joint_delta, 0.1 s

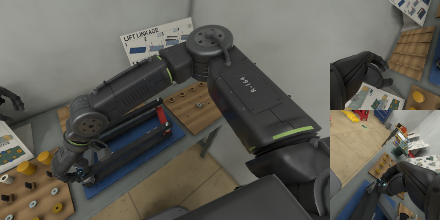R joints 99 7 -104 109 99 -38 -8, 321 153 124, -1 0 -100, -26 97 1, 12, tips 13 25 105, 20 49 106, 5 51 105, -8 36 47, -19 36 42. L joints 128 70 -123 112 89 -54 24, 515 290 222, 0 -1 -100, -95 32 0, 27, tips 12 -19 104, 20 -59 106, 5 -60 106, -8 -34 55, -18 -33 50. Torso joints 655. Base. Head -20 50. Camera 125 -25 541, 60 -22 -76, -34 -94 0

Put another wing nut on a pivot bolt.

R515496484511464518564488t502516495i499492497m500492497r500500500l500500500 L500500500499501500499501t500500500i500500500m500500500r500500499l500500500
